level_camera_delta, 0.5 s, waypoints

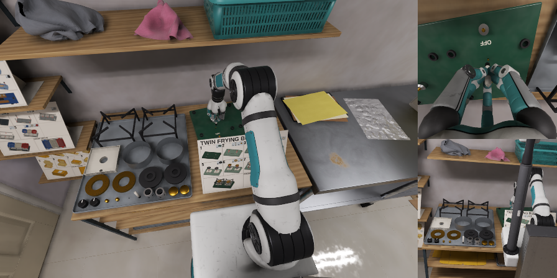R 43 759 700, 0 100 0, -69 0 72, 6, tips 0 -9 146, 10 -3 146, 7 10 146, -6 9 146, -9 -3 146. Base. Camera 896, 0 81 59, 100 0 0

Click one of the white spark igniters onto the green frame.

R497500499500500500515t500522483i469510473m481473473r519474474l532511472 B501499501
